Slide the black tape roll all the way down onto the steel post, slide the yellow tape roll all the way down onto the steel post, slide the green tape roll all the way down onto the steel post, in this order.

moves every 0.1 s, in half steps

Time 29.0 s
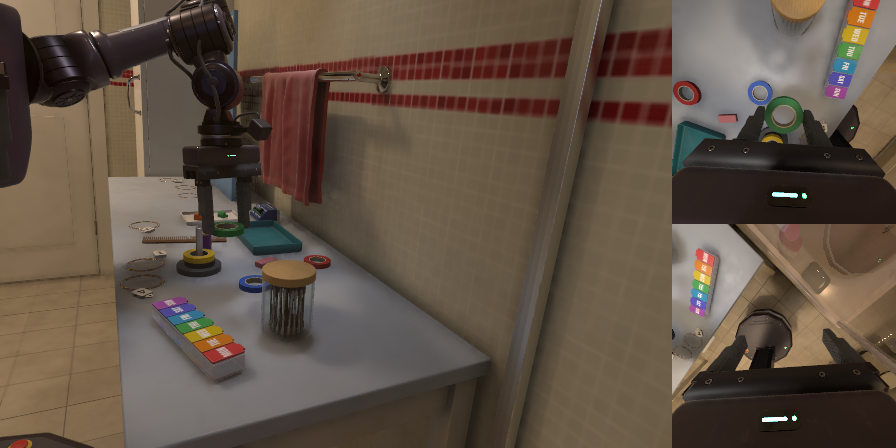C515 R425519331500600500472500404110e353436307 L459550423508599493431500427054e432463494

L433506585
L437506583
L440506578
L451504561
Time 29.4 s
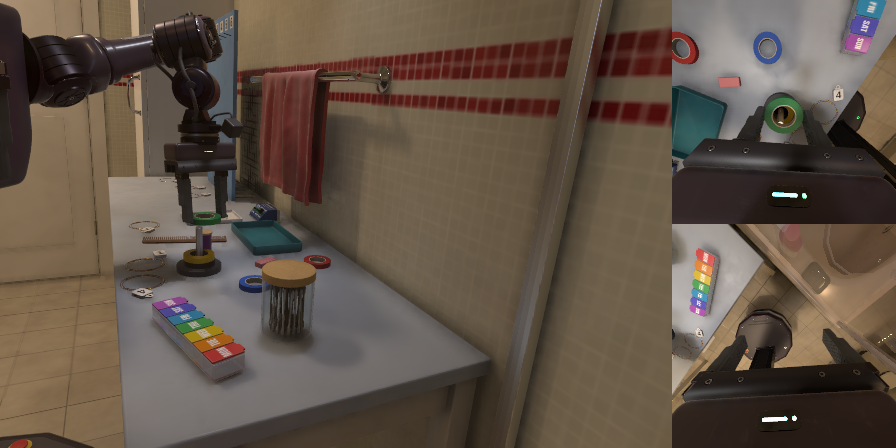C515 R425519331500600500472500404110e353436307 L446552441508599492431500427054e421470513

L467502543
L484500520
L495500504
hold
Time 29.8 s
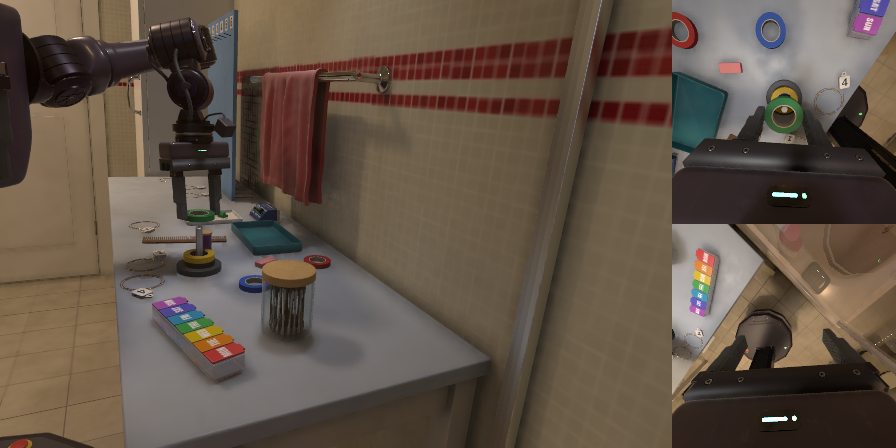C515 R425519331500600500472500404110e353436307 L443552444508599493431500427054e416474519

hold
L497498501
hold
L498498499
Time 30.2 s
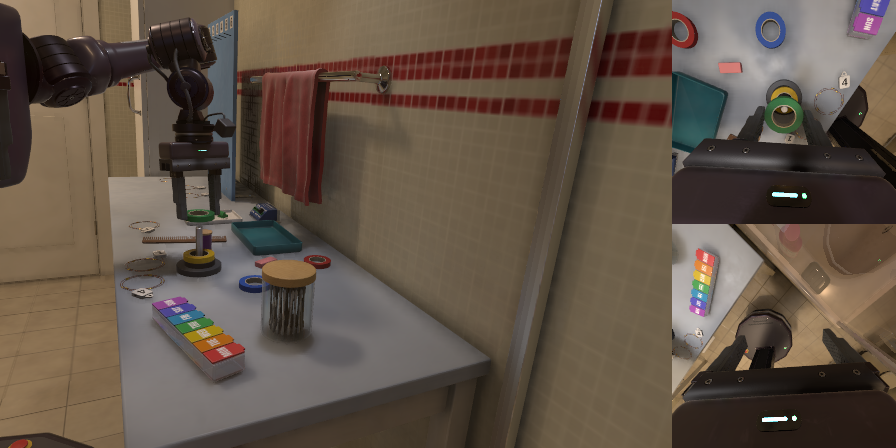C515 R425519331500600500472500404110e353436307 L443552445508599493431500427054e416474519

L498498496
hold
hold
hold
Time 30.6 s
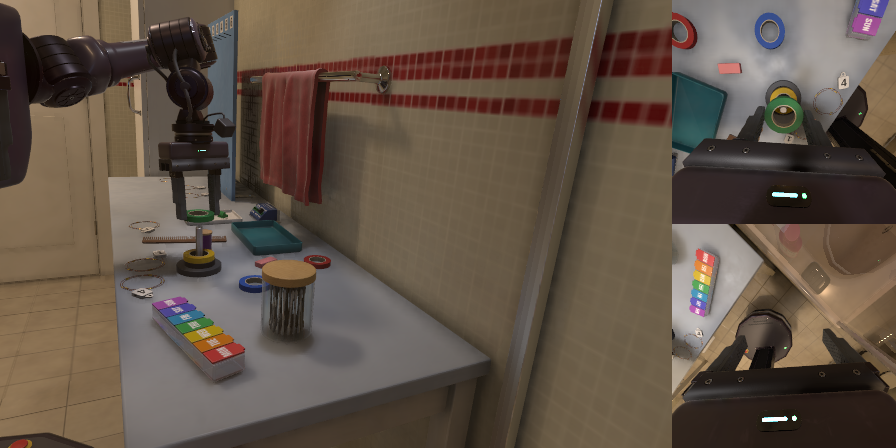C515 R425519331500600500472500404110e353436307 L443552444508599493431500427054e417474518

L500516500e503496495
L500534500
L500548500
L498556499
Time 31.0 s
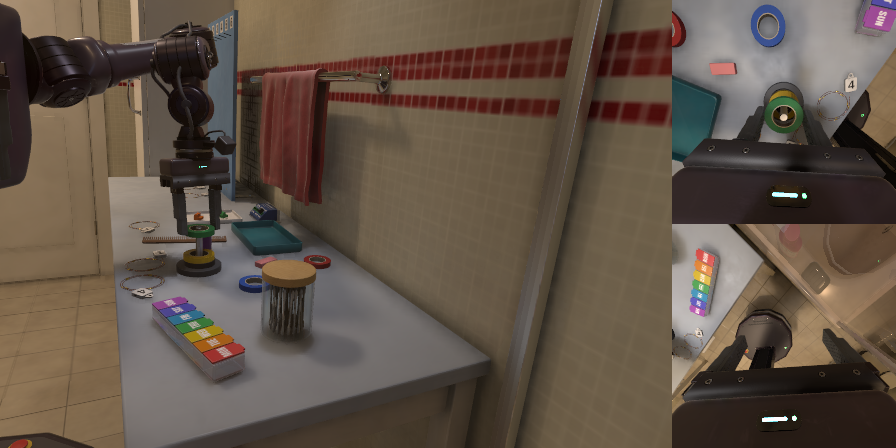C515 R425519331500600500472500404110e353436307 L443561444508599493432500427054e418475518

L498548499
L497536501
L497524501
L497514501
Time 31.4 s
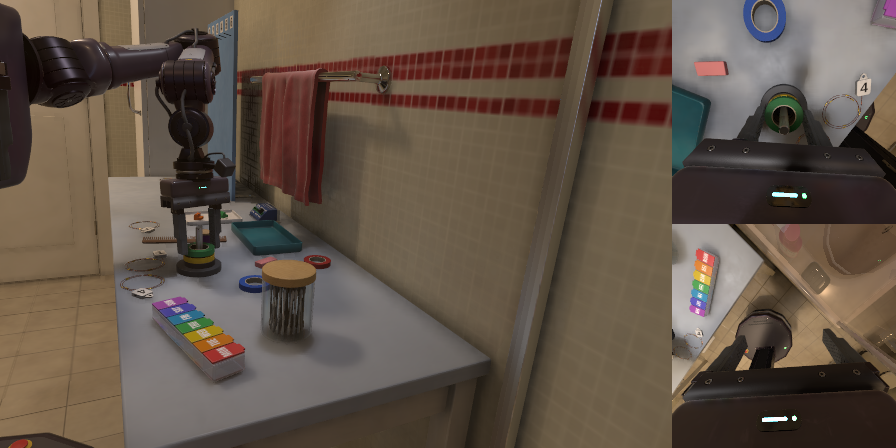C515 R425519331500600500472500404110e353436307 L443568444508599493431500427054e420478517

hold
hold
L500500500
hold
L498500499500500500528
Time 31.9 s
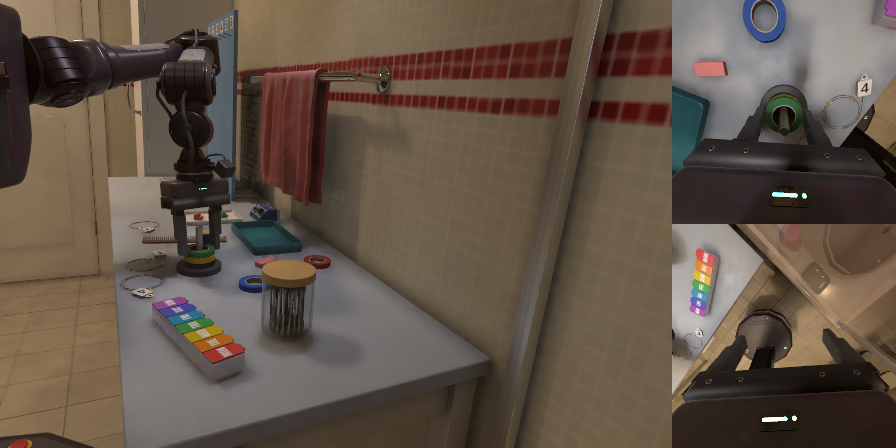C515 R425519331500600500472500404110e353436307 L443568444508599493431500427054e420478517

hold
hold
hold
hold
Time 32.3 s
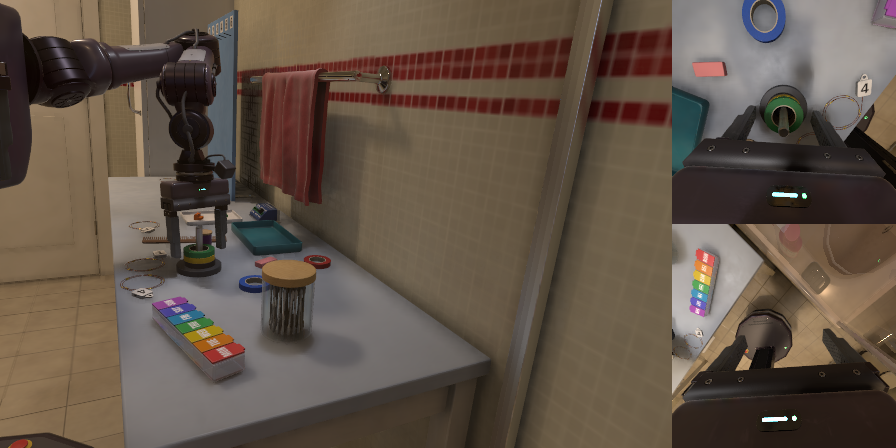C515 R425519331500600500472500404110e353436307 L443569444508599493431500427082e420478517

hold
L499488502
L499470502
L498444499e489478502
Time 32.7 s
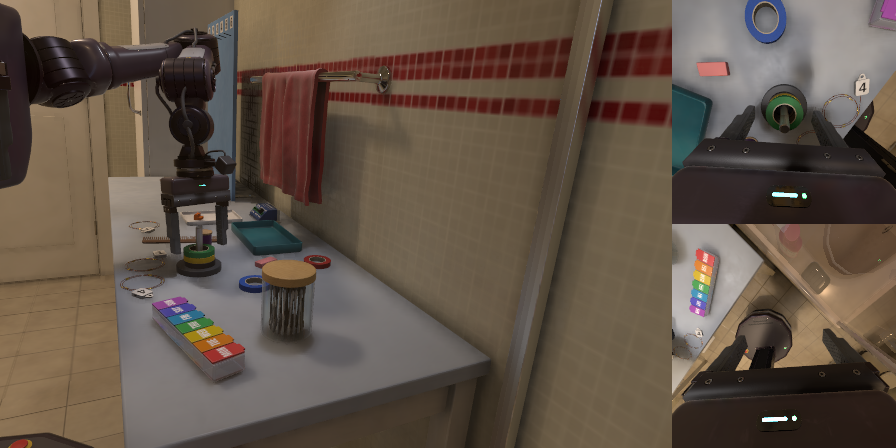C515 R425519331500600500472500404110e353436307 L443567444508599493431500427082e419478517

L497420501e484470502
L497408501
L498406499e484464499
L498418499e484458494
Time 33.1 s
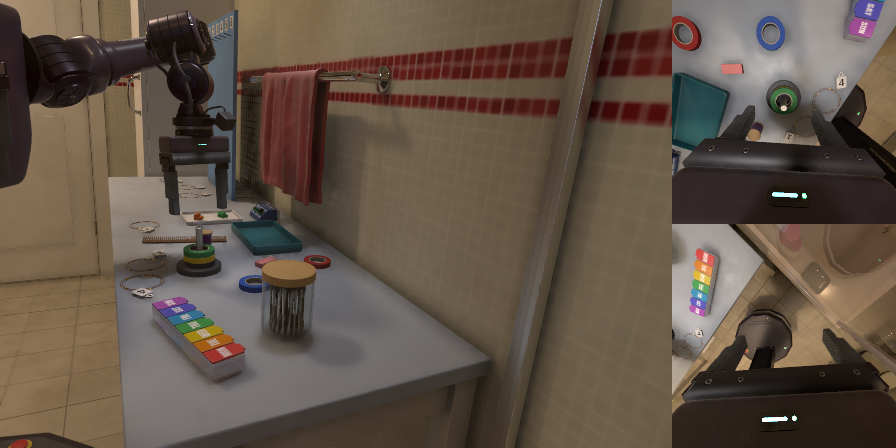C515 R425519331500600500472500404110e353436307 L443549444508599493431500427082e415471519

L498440499e487464494
L497464501e492478494
Le496488495
hold
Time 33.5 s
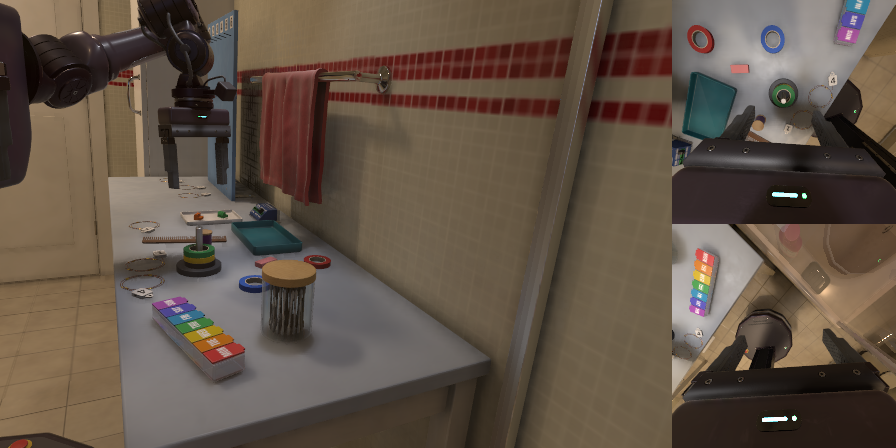C515 R425519331500600500472500404110e353436307 L443538444508599493431500427082e412466518

hold
L498498499
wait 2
L499500497
hold
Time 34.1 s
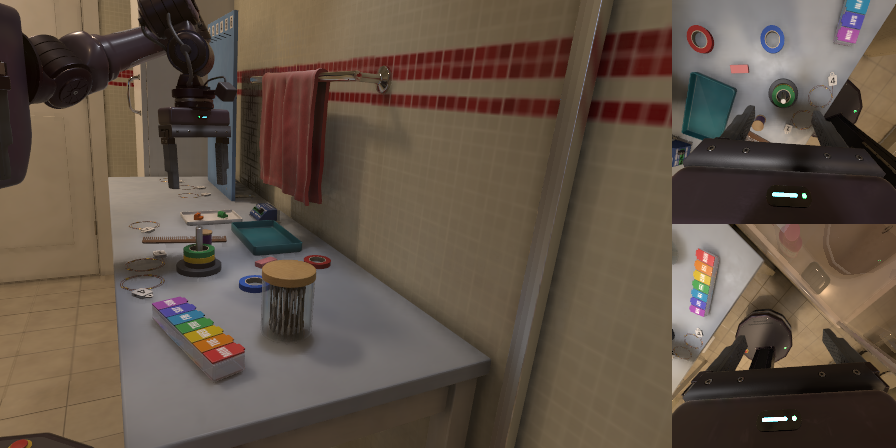C515 R425519331500600500472500404110e353436307 L443538444508599493431500427082e413465518

hold
hold
L497498501
hold
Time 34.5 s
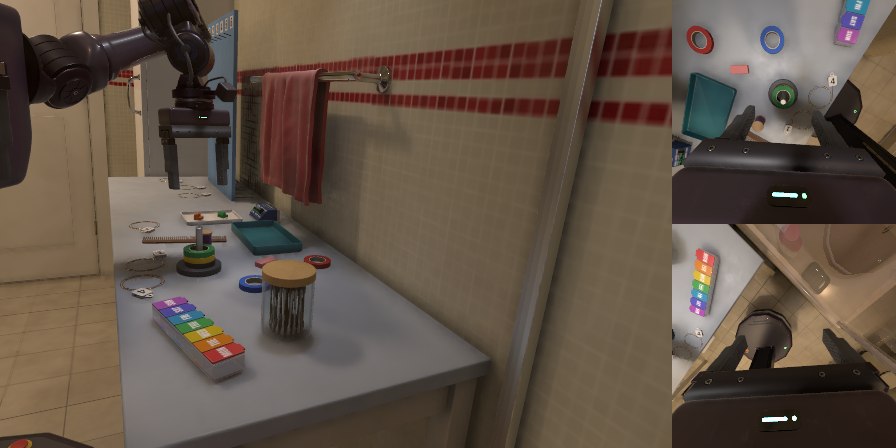C515 R425519331500600500472500404110e353436307 L443538444508599493431500427082e413465518

hold
hold
hold
hold
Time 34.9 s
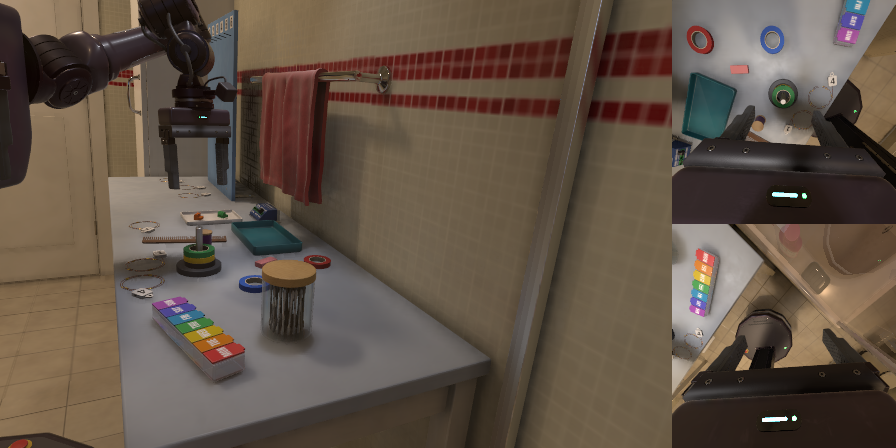C515 R425519331500600500472500404110e353436307 L443538444508599493431500427082e413465518

done
